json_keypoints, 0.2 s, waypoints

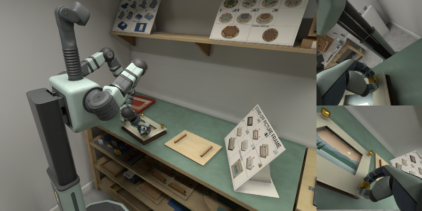R 364 -102 930, 0 1 -100, 93 -37 -1, 20, tips 12 22 105, 20 55 105, 5 55 105, -8 36 48. L 370 115 932, 1 1 -100, 87 49 1, 19, tips 12 -24 104, 20 -55 105, 5 -56 105, -8 -37 47. Base. Camera -276 -909 1617, 62 65 -43, 72 -69 -1
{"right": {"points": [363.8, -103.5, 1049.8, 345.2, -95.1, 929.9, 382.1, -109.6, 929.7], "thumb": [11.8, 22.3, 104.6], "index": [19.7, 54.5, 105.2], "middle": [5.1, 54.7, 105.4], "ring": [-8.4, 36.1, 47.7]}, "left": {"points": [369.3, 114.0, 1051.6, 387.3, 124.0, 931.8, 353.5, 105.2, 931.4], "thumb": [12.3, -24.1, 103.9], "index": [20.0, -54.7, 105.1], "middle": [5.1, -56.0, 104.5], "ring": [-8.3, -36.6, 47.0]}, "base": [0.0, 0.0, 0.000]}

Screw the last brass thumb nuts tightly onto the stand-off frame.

{"right": {"points": [363.7, -102.0, 1049.4, 355.3, -93.1, 929.4, 372.2, -110.9, 929.4], "thumb": [15.8, 31.3, 102.6], "index": [19.1, 51.3, 104.4], "middle": [4.8, 50.9, 104.3], "ring": [-8.4, 36.1, 47.9]}, "left": {"points": [370.9, 113.1, 1051.0, 383.1, 115.1, 931.0, 359.4, 113.4, 930.9], "thumb": [11.0, -40.1, 98.4], "index": [18.5, -46.4, 102.7], "middle": [5.0, -48.4, 102.1], "ring": [-8.3, -36.6, 47.1]}, "base": [0.0, 0.1, 0.000]}
